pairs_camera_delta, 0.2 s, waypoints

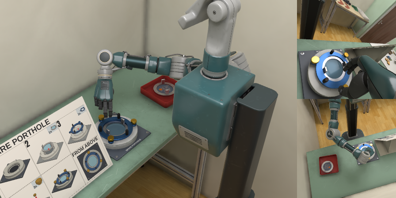R -169 49 1620, -4 81 59, 2 59 -80, 40, tips 15 19 124, 24 75 125, 6 74 125, -10 40 66, -21 39 59. Base. Camera 1112, 3 -80 -60

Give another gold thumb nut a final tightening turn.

position x=-15 y=-1 z=+1 rotation rx=+1.2 ry=-14.9 rz=-10.8 grip=-1 thumb thumb_x=+0 thumb_y=+0 thumb_z=+0 index index_x=+0 index_y=+0 index_z=+0 middle middle_x=+0 middle_y=+0 middle_z=+0 ring ring_x=+0 ring_y=+1 ring_z=-1 little little_x=+0 little_y=+0 little_z=+0 | base forward=+0 left=+0 turn_left=+0.0
